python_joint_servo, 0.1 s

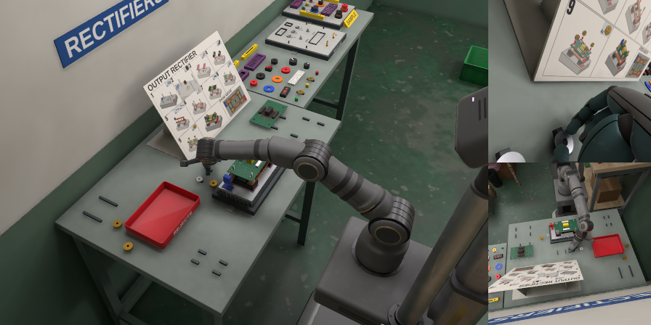R joints -5 54 2 57 -41 60 84, 655 -27 7, 0 0 -100, 51 -86 0, 8, tips 15 24 91, 15 52 92, 6 36 60. Torso joints 421. Base. Camera 65 777 1032, 35 -62 -71, -87 -49 0
arm.servo_j([-0.093, 0.935, 0.027, 0.989, -0.716, 1.040, 1.460])
arm.gripper.move(0.008)
arm.move_thumb(0.015, 0.024, 0.091)
arm.move_index(0.015, 0.052, 0.092)
arm.move_middle(0.006, 0.036, 0.060)
torso.move(0.421)
base.move(0.000, 0.000, 0.000)

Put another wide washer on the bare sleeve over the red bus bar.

arm.servo_j([-0.092, 0.925, 0.028, 0.985, -0.712, 1.054, 1.453])
arm.gripper.move(0.000)
arm.move_thumb(0.015, 0.029, 0.088)
arm.move_index(0.016, 0.045, 0.089)
arm.move_middle(0.006, 0.036, 0.057)
